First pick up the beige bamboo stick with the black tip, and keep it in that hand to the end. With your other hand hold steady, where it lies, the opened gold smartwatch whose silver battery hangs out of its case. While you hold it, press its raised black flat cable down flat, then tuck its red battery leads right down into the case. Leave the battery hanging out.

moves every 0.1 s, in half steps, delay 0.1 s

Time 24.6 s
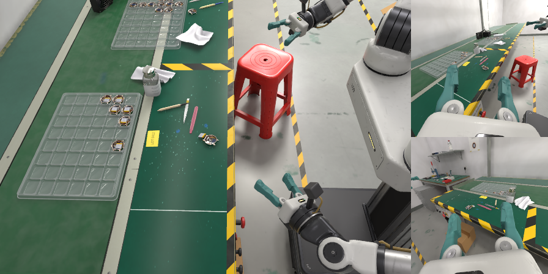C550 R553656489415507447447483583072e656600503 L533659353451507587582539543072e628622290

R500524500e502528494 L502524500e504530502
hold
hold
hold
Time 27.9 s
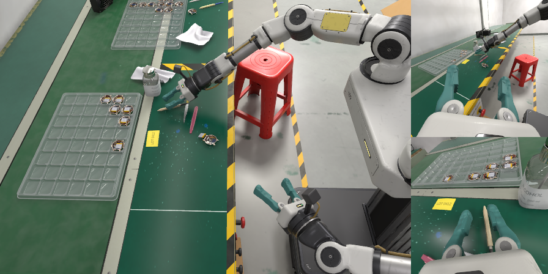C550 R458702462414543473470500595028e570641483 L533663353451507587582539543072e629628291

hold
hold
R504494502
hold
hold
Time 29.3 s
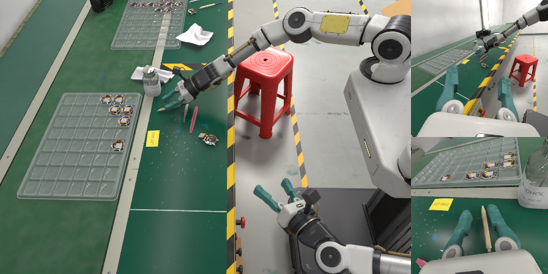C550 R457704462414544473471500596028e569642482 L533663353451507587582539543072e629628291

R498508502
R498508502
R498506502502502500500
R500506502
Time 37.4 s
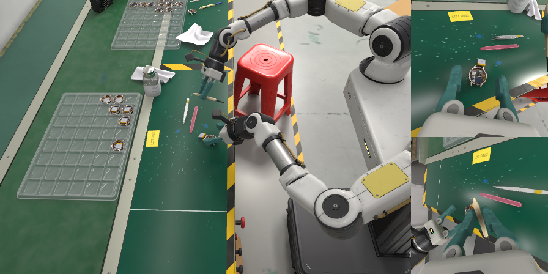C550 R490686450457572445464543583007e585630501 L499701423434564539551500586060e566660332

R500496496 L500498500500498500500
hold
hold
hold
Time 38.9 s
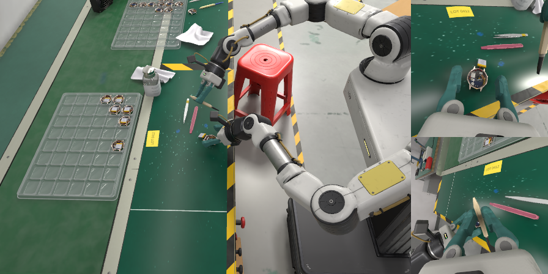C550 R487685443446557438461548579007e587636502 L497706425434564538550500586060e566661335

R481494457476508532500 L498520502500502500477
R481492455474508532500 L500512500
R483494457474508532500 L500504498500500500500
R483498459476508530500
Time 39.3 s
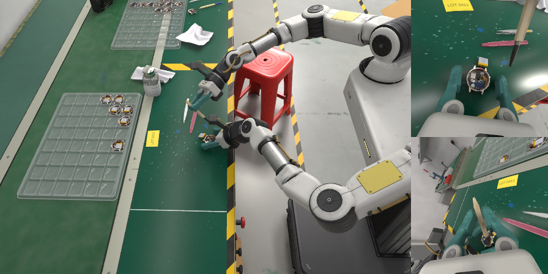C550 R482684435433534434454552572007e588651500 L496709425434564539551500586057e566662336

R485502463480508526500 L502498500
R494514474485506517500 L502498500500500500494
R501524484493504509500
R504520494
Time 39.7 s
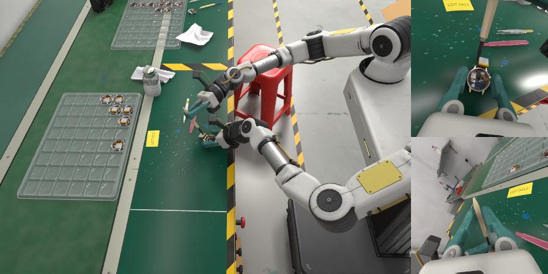C550 R480686429427515434449553568007e590669492 L496709425434565539551500586040e566662336

hold
hold
hold
hold
R506502502
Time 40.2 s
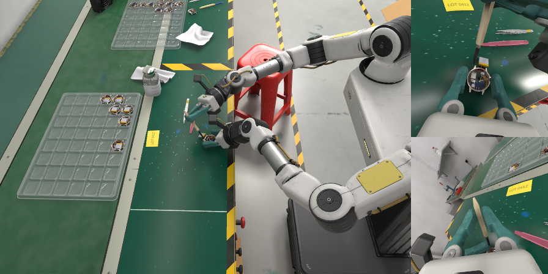C550 R480688428426515434449553568007e591672490 L496709425434565539551500586040e566662336

R508506503
R510506501
R512504497
R514504493
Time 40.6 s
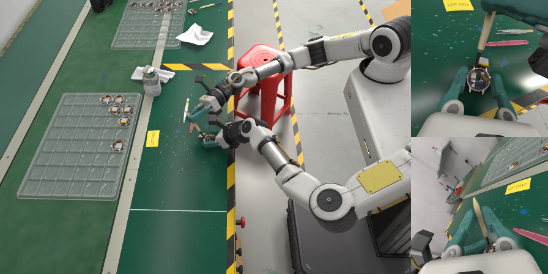C550 R481690429426514434449553568007e593673490 L496709425434565539551500586040e566662336

R514504493
R512502493
R510502493
R510504493
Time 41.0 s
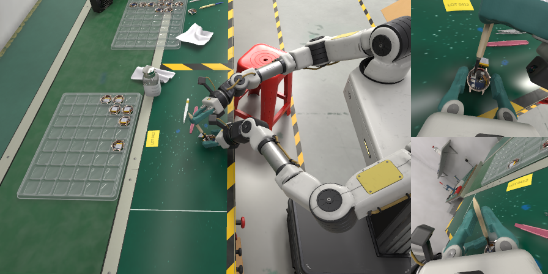C550 R483691428426515434449553568007e594674491 L496709425434565539551500586040e566662336

R508506495
R506506498
R504504498
R504502498
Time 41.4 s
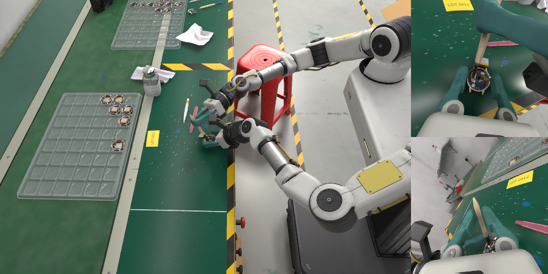C550 R484692427426514434449553568007e595675491 L496709425434565539551500586040e566662336

R504502498
R504504498
hold
hold
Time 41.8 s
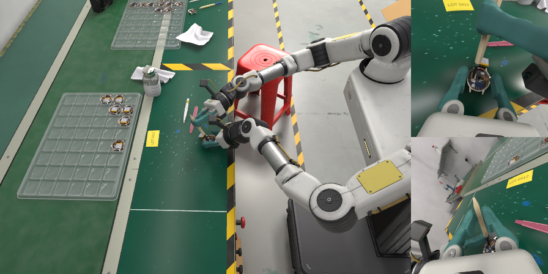C550 R485692427426514434450553568007e595675491 L496709425434565539551500586040e566662336

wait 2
R500492500
R498482502
R491478513502500502500
R485482519
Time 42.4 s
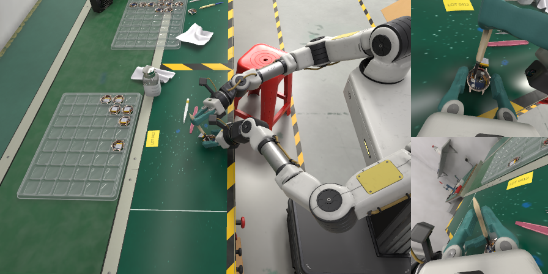C550 R484691427426515434449553568007e595674491 L496709425434565539551500586040e566662336

R486492521
R489500517
R493504511
R496506504
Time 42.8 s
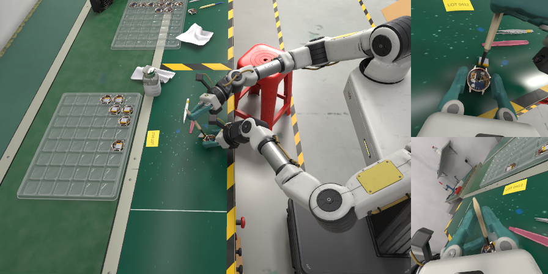C550 R481690432426515434449552568007e594674491 L496709425434565539551500586040e566662336

hold
R504502498
R506500498
R508500495
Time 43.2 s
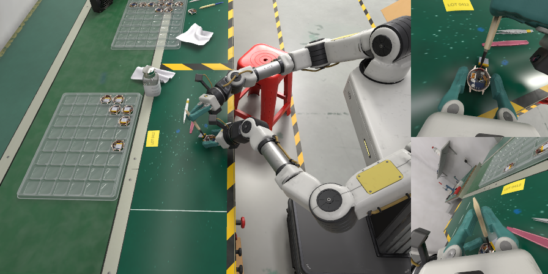C550 R481691432426515434449552568007e594675490 L496709425434565539551500586040e566662336

R510498495
R510498495
R510498495
R508498495
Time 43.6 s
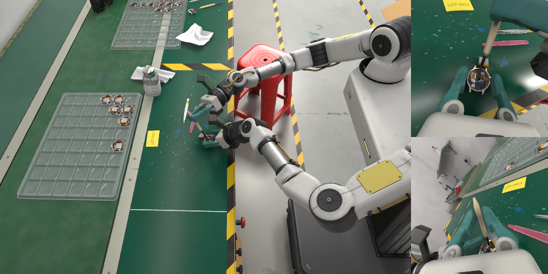C550 R482691431426515434449552568007e595675490 L496709425434565539551500586040e566662336

R506500496
R506504496
R504506498
R502506498
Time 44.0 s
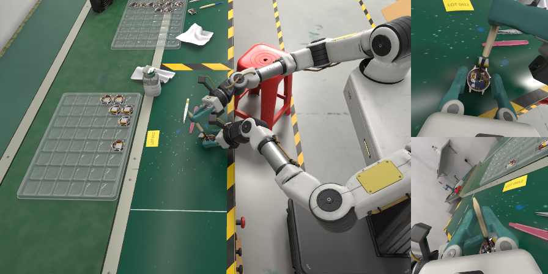C550 R483692430426515434449552568007e595675491 L496709425434565539551500586040e566662336

hold
hold
hold
R500490500
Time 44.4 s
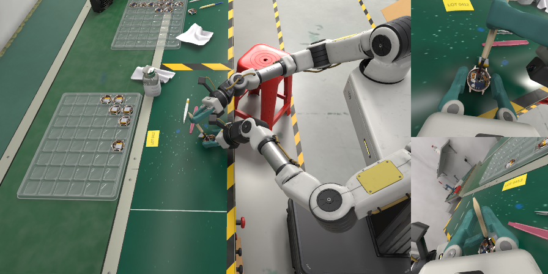C550 R483693430426515434449552568007e595676490 L496709425434565539551500586040e566662336

R498480502 L502498500500500500524
R496470506
R501466512e493472521
R513468519
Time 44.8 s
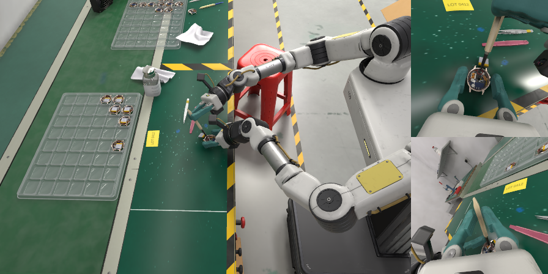C550 R482689431426515434449552569007e594674491 L496709425434565539551500586050e566662336

R526472524 L504494498
R532474526 L508478495
R532476526 L513462491
R528480522 L527454484
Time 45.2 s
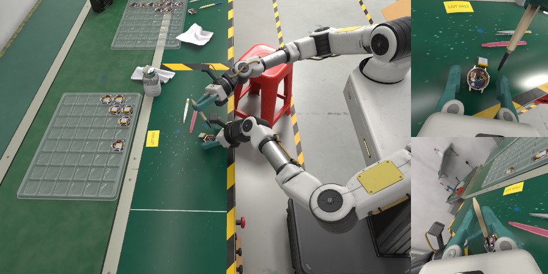C550 R487684436426515434449552569007e598669497 L497707425434565539551500586064e566662336

R523482518 L538454477
R521484514 L542456475
R517488511 L540460475
R513492509 L535468479
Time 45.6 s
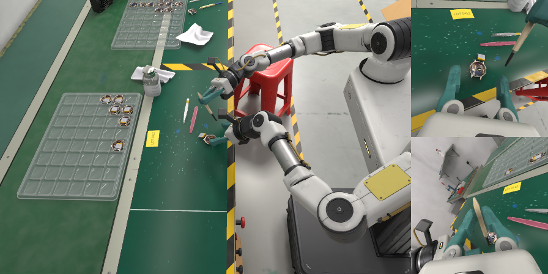C550 R491680440426515434449552569007e603667501 L504698421434564539551500586064e567659329

R508494503 L523478486500500502500
L512488493
R502496500
hold
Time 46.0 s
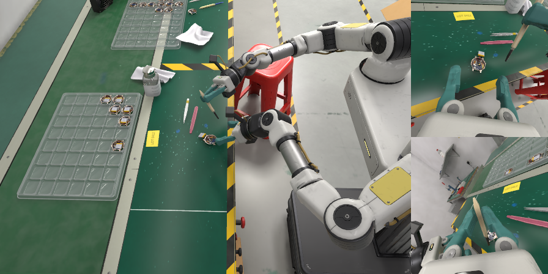C550 R493680441426515434449552568007e605667502 L508694418433564539551500586064e569657324

hold
hold
hold
hold
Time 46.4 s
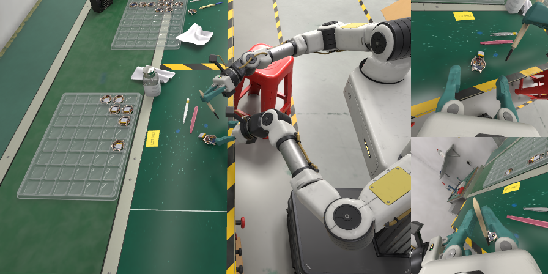C550 R493680441426515434449552568007e605667502 L508694418434564539551500586064e569657324

R502498500
hold
hold
hold
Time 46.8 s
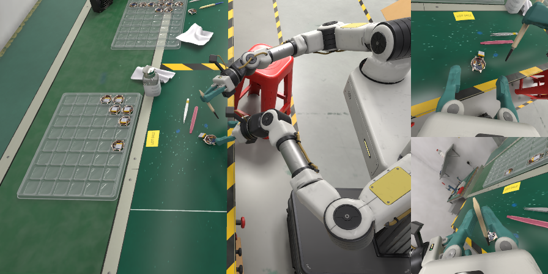C550 R493680441426515434449552568007e605667502 L508694418434564539551500586064e569657324

done
